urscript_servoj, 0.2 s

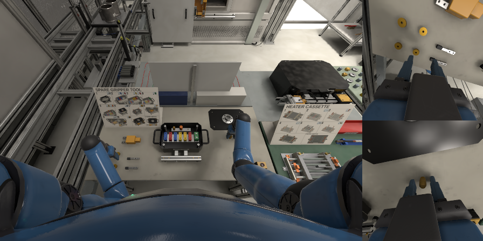R joints 17 17 66 0 -83 -17, 515 -351 27, 0 0 -100, 0 -100 0, 38. L joints 35 -6 110 0 -104 -25, 337 399 112, 0 0 -100, 17 -98 0, 48. Torso joints 845. Base. Head 0 58. Camera 99 0 906, 53 0 -85, 0 -100 0
servoj([0.3008, 0.3042, 1.1514, -0.0014, -1.4568, -0.3010]) # right
rq_move(151) # right
servoj([0.6180, -0.1060, 1.9212, -0.0030, -1.8158, -0.4431]) # left
rq_move(125) # left
set_torso([0.845])
set_base([0.000, 0.000, 0.0000])
set_head([-0.0015, 1.0123])

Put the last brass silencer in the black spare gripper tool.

servoj([0.2994, 0.3035, 1.1501, -0.0013, -1.4559, -0.2996]) # right
rq_move(235) # right
set_base([0.000, 0.000, 0.0001])
set_head([-0.0002, 1.0133])
